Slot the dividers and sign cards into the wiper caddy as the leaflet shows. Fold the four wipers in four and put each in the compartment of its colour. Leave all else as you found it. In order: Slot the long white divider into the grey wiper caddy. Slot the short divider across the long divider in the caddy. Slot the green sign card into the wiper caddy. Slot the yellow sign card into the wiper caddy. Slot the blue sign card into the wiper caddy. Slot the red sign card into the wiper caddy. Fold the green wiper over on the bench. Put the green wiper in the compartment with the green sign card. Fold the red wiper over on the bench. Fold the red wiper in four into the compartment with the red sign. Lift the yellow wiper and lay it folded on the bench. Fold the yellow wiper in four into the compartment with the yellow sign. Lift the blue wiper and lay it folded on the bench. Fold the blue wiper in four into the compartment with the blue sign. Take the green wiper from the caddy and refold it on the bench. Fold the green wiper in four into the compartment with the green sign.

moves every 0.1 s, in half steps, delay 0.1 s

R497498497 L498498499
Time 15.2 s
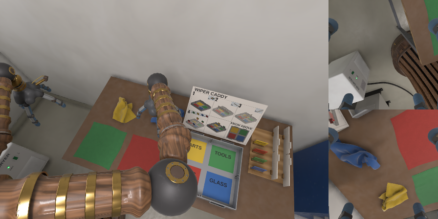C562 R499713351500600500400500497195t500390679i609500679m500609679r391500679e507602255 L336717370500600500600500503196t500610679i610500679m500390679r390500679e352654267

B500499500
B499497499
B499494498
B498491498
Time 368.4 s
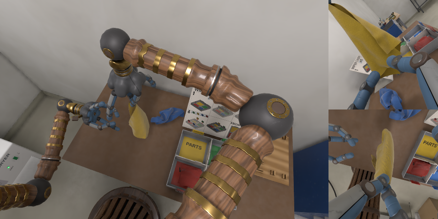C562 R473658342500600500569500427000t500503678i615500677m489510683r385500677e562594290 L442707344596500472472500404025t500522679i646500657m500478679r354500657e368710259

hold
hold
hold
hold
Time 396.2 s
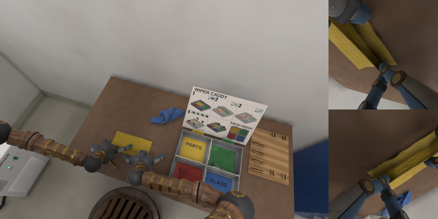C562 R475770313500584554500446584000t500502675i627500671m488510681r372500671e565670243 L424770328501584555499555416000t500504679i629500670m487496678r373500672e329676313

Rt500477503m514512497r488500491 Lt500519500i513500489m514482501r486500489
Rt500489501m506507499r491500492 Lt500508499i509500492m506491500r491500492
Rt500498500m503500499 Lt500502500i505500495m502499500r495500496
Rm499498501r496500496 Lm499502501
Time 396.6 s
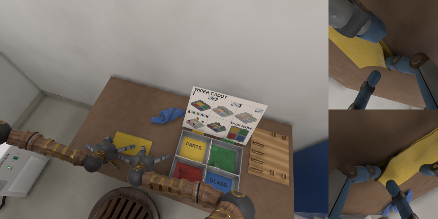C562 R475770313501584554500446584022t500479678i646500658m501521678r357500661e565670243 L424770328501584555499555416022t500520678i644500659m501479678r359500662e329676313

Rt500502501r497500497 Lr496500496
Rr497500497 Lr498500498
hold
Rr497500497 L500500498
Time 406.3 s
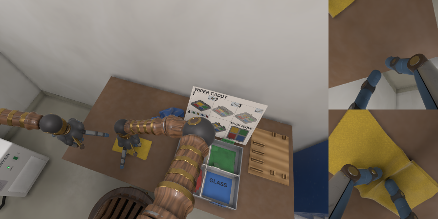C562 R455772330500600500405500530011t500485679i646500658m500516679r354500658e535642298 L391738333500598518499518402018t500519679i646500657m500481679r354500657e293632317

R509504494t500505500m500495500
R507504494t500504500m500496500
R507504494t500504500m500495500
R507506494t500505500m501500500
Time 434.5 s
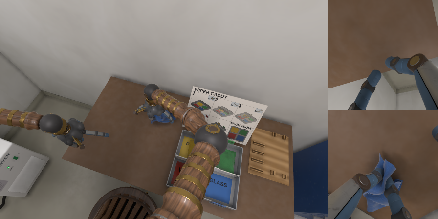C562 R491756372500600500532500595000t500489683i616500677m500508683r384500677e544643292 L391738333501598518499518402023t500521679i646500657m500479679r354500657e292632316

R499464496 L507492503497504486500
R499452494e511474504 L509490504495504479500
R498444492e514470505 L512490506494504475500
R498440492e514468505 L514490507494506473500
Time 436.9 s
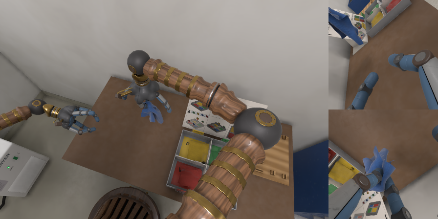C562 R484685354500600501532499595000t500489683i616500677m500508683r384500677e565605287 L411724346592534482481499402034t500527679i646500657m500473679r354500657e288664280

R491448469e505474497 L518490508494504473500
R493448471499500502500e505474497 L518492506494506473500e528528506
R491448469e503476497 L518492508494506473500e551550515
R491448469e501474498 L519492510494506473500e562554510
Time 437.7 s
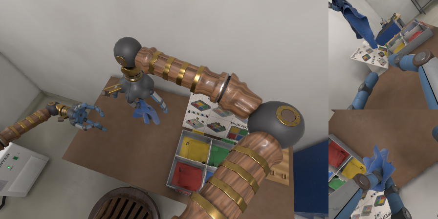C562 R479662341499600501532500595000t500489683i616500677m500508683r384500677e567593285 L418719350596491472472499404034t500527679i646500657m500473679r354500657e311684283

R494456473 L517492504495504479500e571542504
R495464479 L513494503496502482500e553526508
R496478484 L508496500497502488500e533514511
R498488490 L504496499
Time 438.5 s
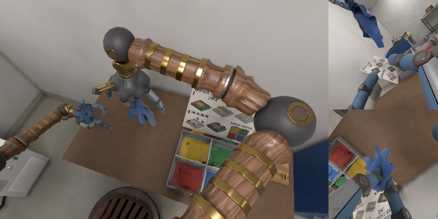C562 R477652336499600500532500595000t500489683i616500677m500508683r384500677e568588284 L421717352592474470469500405034t500527679i646500657m500473679r354500657e323691284

hold
hold
L503496497
hold
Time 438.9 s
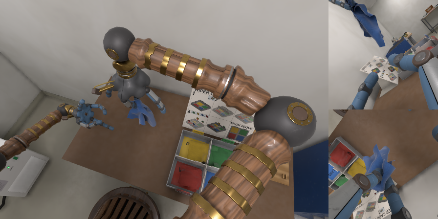C562 R477652336499600500532500595000t500489683i616500677m500508683r384500677e568588284 L421717352592474470469500405034t500527679i646500657m500473679r354500657e323691284

hold
hold
hold
hold
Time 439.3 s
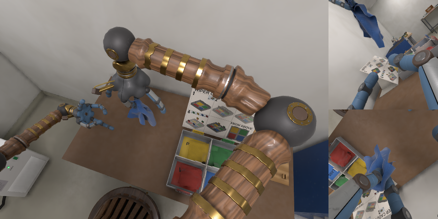C562 R477652336499600500532500595000t500489683i616500677m500508683r384500677e568588284 L422717352592474470469500405034t500527679i646500657m500473679r354500657e323691284

hold
hold
R501498496500496500500 L503498495
R501496498500490500500 L505498495500500498500
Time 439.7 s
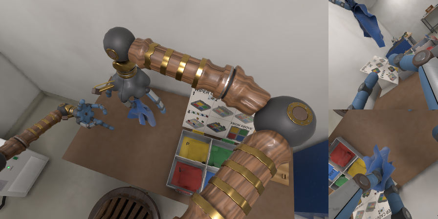C562 R477652336499600500531500595000t500489683i616500677m500508683r384500677e568588284 L422717352592474470469500405034t500527679i646500657m500473679r354500657e323691284

R501494498500484500500 L511496493
R501492496500478500500 L517494492499500496500
R501492496500472500500e499496502 L522492489499500494500e527514494
R501490496500470500500 L526492488497500495500e538522487
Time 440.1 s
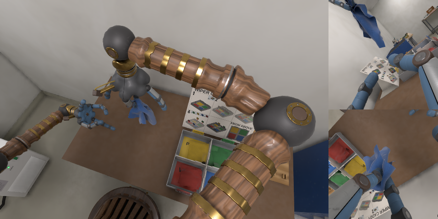C562 R477651336499600500517501598000t500489683i616500677m500508683r384500677e568588284 L424716351591471470468500405034t500527679i646500657m500473679r354500657e326693283

R501490496500468500500 L530492487496500493500
R501490496500468500500 L533490484498500492500
R501490498500468500500 L535490484498500490500
R500490498500468500500 L536490485498500490500
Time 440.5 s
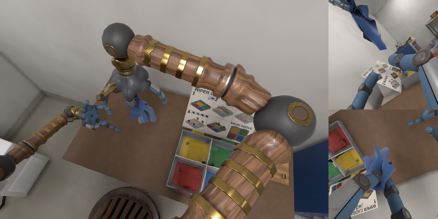C562 R477649336499600499492501600000t500489683i616500677m499508683r384500677e567588284 L431714348589466470468500405034t500527679i646500657m500473679r354500657e333697280

R500490498502468500500 L534490486496500493500
R501490496502468500500 L535490484496500493500e522508499
R501490496500468500500 L535490484498498490500e523508501
R499488496500468500500 L533490484498498490500e526510498
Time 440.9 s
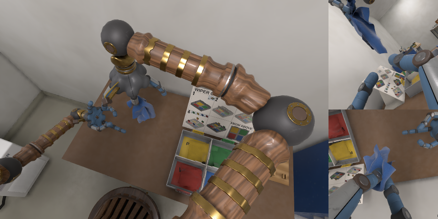C562 R477647336500600500467500595000t500489683i616500677m499508683r384500677e567589285 L439712346587459471468500405034t500527679i646500657m500473679r354500657e338699279

R499488496500468498500 L533490484496500493500e539514491
R500490498500468498500 L533490484496500493500e546518487
R500490498500470500500 L535490484498500490500e541514492
R501490496500470500500 L536490485498500490500
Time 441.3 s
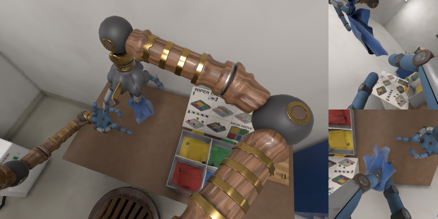C562 R477645336500600499445501583000t500489683i616500677m499508683r384500677e567589285 L446710343584453472468500405034t500527679i646500657m500473679r354500657e346703275

R501490498500468500500e500496500 L534490486496500493500
R500490498500468500500 L533490484496500493500
R499490496500468500500 L529490485498498492500
R497490497500468500500 L525492486498498492500
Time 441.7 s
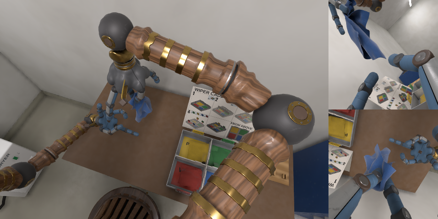C562 R478643336500600499428500569000t500489683i616500677m499508683r384500677e567588285 L453708341581447473468500405034t500527679i646500657m500473679r354500657e351704275

R500490498502472500500 L520492489499500494500
R500492498502476500500 L517494492499500496500
R499494496500482500500 L511496493e518504498
R497496497500490500500 L505498495498500499500e519504493
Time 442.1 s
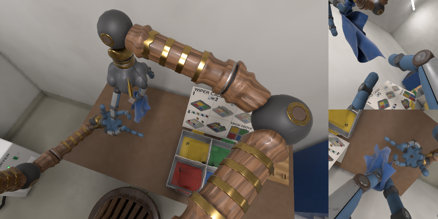C562 R477641336500600500413500550000t500489683i616500677m498508683r384500677e566589285 L459707339578443474468500405034t500527679i646500657m500473679r354500657e356705274

R499496496500496500500 L501498496
hold
L499498496
R498500499
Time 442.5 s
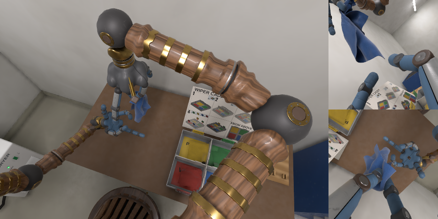C562 R477641336500600500412500547000t500489683i616500677m498508683r384500677e566589285 L459707339578443474468499405034t500527679i646500657m500473679r354500657e357706273

hold
hold
L497498497
R497500497
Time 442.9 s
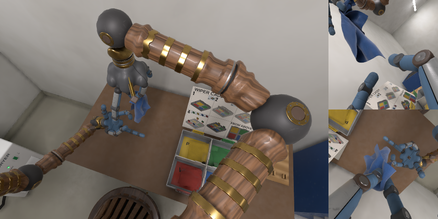C562 R477641336500600500412500547000t500489683i616500677m498508683r384500677e566589286 L459707339578443474468499405034t500527679i646500657m500473679r354500657e357706273

L497498497
L497498497
hold
hold
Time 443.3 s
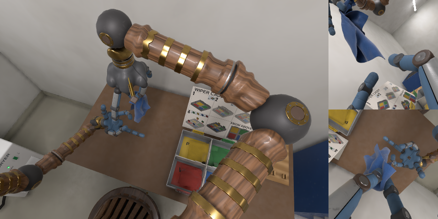C562 R477641336500600500412500547000t500489683i616500677m498508683r384500677e566589286 L459707339578443474468499405034t500527679i646500657m500473679r354500657e357706273

hold
hold
hold
hold
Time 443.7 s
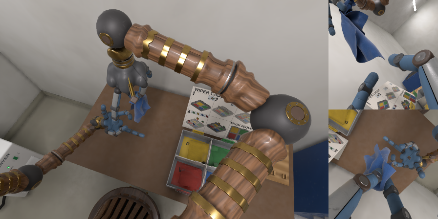C562 R477641336500600500412500548000t500489683i616500677m498508683r384500677e566589286 L459707339578443474468499405034t500527679i646500657m500473679r354500657e357706273

hold
Lt500498500m500501500
L501496496t500497499m500504499
L507494494t500491496i498500503m500512494r505500504
L515490494502500500500t500497499i500500501m500504499r501500501
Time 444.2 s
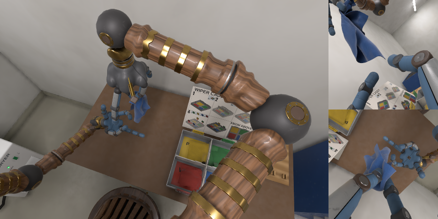C562 R477641336500600500412500548000t500489683i616500677m498508683r384500677e566589286 L460706338578443474468499405026t500522678i646500658m500478678r355500658e357706272

L521486493t500494497i496500504m500508496r504500504
R500498498 L525482492t500502501i500500499m500498502r498500498
L528480489t500504502i501500499m500496503
L528478489i505500496m500494503
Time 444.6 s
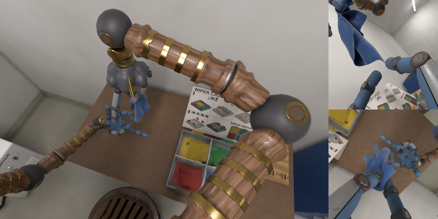C562 R477641336500600500412500548000t500489683i616500677m498508683r384500677e566589286 L465703337578443474468500405022t500521678i642500661m500480677r356500659e359706273

L526476488i503500497
L522478489i503500497
L518482490e501500506
L513486493e498498509
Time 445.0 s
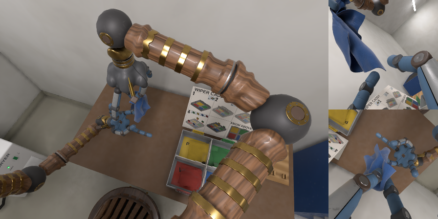C562 R477641336500600500412500547000t500489683i616500677m498508683r384500677e566589286 L471698336578443474468500405028t500524679i646500658m500476679r354500658e361706272

L507492494
hold
L499498496
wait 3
L499496496t500495500m500505500
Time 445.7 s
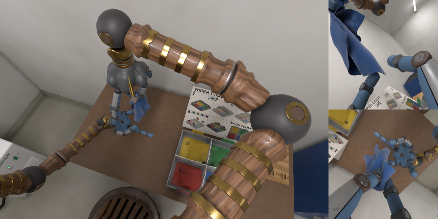C562 R477641336500600500412500548000t500489683i616500677m498508683r384500677e566589286 L472698335578443474468500405028t500524679i646500657m500476679r354500657e361706271

L499494496
Lt500495500m500505500
L499496496t500495500m500505500
Lt500495500m500505500
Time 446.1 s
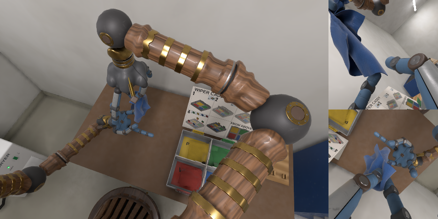C562 R477641336500600500412500548000t500489683i616500677m498508683r384500677e566589286 L473697335578443474468500405017t500518679i646500657m500482679r354500657e361707271

Lt500495500m500505500
Lt500495500m500506500
Lt500495500m500506500
Lt500495500m500506500
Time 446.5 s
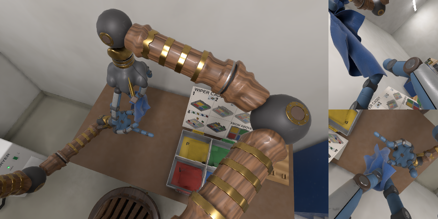C562 R477641336500600500412500548000t500489683i616500677m498508683r384500677e566589286 L473697335578443474468500405004t500511679i646500657m500488680r354500657e361707271

Lt500495499m500506499
Lt500491495i498500502m500513492r502500502
Lt500480487i493500506m500529480r505500504
Lt500470478m500542465r508500506
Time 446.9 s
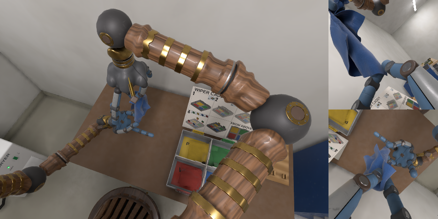C562 R477641336500600500412500548000t500489683i616500677m498508683r384500677e566589286 L473697335578443474468500405000t500508679i644500659m500490679r356500659e361707271

Lt500470478i492500506m500543464r508500506
Li492500506r508500506
Li492500506r508500505
Li492500505r508500505
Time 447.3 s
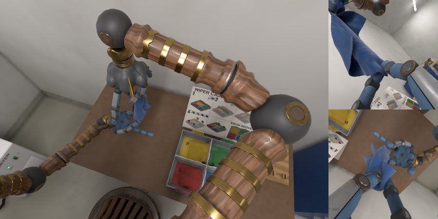C562 R477641336500600500412500547000t500489683i616500677m498508683r384500677e566589286 L473697335578443474469500405000t500508679i634500667m500492679r366500666e361707271

Li492500505r508500505
Li492500505r507500504
Li492500505r507500504
Li492500504r506500504
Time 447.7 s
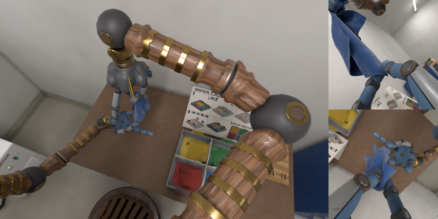C562 R477641336500600500412500548000t500489683i616500677m498508683r384500677e566589286 L473697335578443474468500405000t500508679i624500673m500492678r375500672e361707271

Lr505500503
Li496500502r506500503
Li496500502r506500503
hold
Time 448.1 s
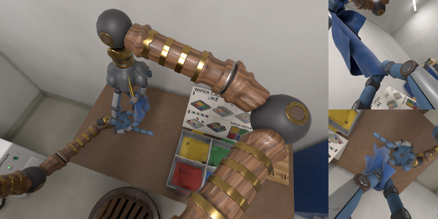C562 R477641336500600500412500548000t500489683i616500677m498508683r384500677e566589286 L473697335578443474468500405000t500508679i618500676m500492678r381500675e361707271

hold
Li499500500
hold
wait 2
R505496495499502502500 L497494497503500503500
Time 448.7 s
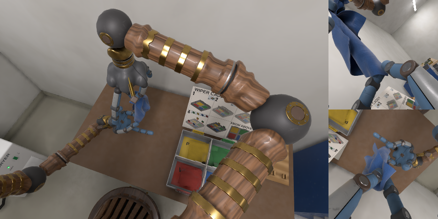C562 R477641336500600500412500548000t500489683i616500677m498508683r384500677e566589286 L473697335578443474468500405000t500508679i615500677m500492678r384500677e361707271

R513496493497504507500 L495490497504498509500
R517496492496504509500 L494488499505498511500
R516494490496506509500 L495488497505500511500
R517494492496508509500e520512479 L493488497503500514500
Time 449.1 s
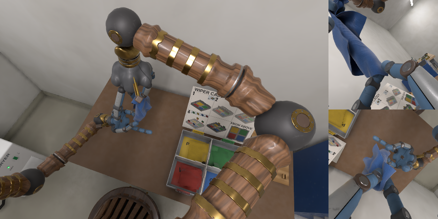C562 R480640335494600497414496551000t500489683i616500677m498508683r384500677e570592282 L472695335582450473469501405000t500508679i615500677m499493678r384500677e359707269

R517494492496508511500e523512474 L491486498503500514500
R519494492496508511500 L491486498506502515500
R521496491496508511500 L495486497506502515500m501540466
R521496491494508512500 L494484499506500515500
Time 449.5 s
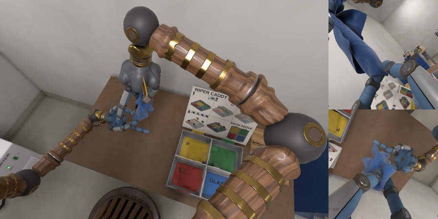C562 R485639333485599495418491556000t500489683i616500677m499508683r384500677e575595276 L471693336587461471468500405000t500508679i615500677m499493678r384500677e354706268

R522496491494508512500 L494484499506500517500e463490519
R522496491495508514500 L492484500506500517500e458486524
R521498491495510514500 L492482500508500517500
R520500489495510514500 L492482500508500519500
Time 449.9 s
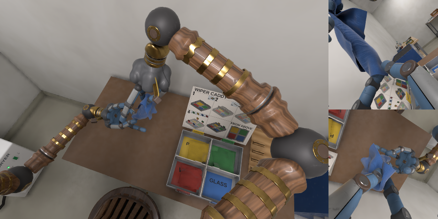C562 R489639332475596492423485562000t500489683i616500677m499509683r384500677e580601269 L470690336592474469468501405000t500508679i615500677m500493678r384500677e346704272

R522500491493510516500 L492482500507500519500
R522502491493510516500 L492482500507498519500
R524504488493510514500t500539473 L492482500507498521500
R522504489495510515500 L492480500507500521500
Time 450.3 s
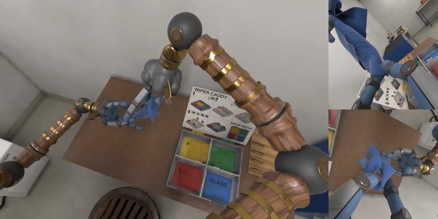C562 R495640330463592490431480569000t500489683i616500677m499509683r384500677e584608262 L469686337595490469469500405000t500508679i615500677m500493678r384500677e336699277

R521504491495512515500 L492480500507500521500
R522506491493512516500e513530466 L492480500507500521500
R521506491493512516500 L492480500509500522500
R521508491493512516500 L492480502509498522500e459456555
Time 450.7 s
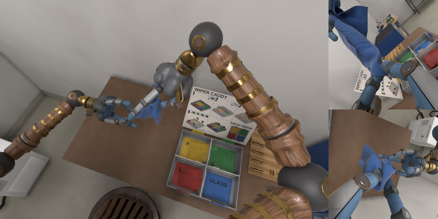C562 R499641329451586490440475576000t500490683i616500677m499509683r384500677e587616253 L468683337595509468468501405000t500508679i615500677m500493678r384500677e327692287

R518510490494512518500 L492478502507500521500
R516510490494512518500 L492478500507500521500
R519512492494512518500 L492478500507500523500
R517512492492512518500 L492478500509500522500
